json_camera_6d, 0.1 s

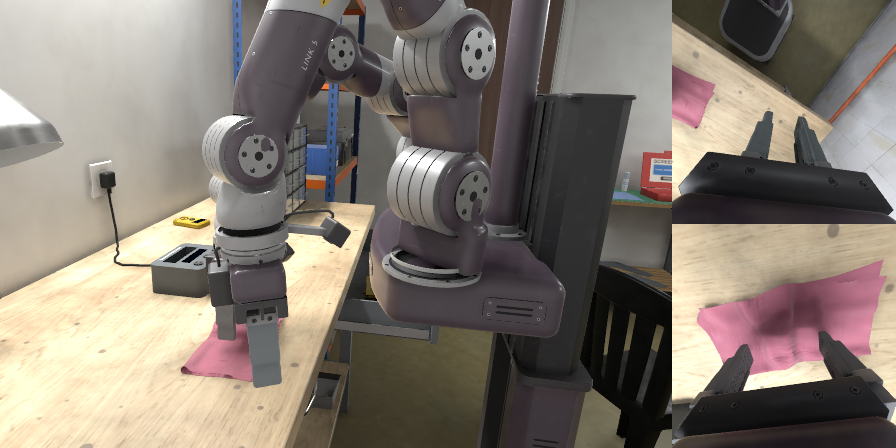R -171 162 797, -4 96 27, -11 27 -96, 92. L -76 147 492, 4 96 29, 23 27 -93, 32. Base. Camera 562, 4 -96 -27
{"right": {"position": [-0.171, 0.162, 0.797], "rotation": [0.993, 0.065, -0.100, -0.114, 0.268, -0.957], "gripper": 0.092}, "left": {"position": [-0.076, 0.147, 0.492], "rotation": [0.971, -0.104, 0.213, 0.234, 0.268, -0.935], "gripper": 0.032}, "base": [0.000, 0.000, 0.000]}

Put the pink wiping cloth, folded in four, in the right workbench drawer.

{"right": {"position": [-0.168, 0.163, 0.787], "rotation": [0.994, 0.062, -0.094, -0.107, 0.269, -0.957], "gripper": 0.092}, "left": {"position": [-0.076, 0.148, 0.492], "rotation": [0.971, -0.105, 0.213, 0.234, 0.269, -0.934], "gripper": 0.032}, "base": [0.000, 0.000, 0.000]}
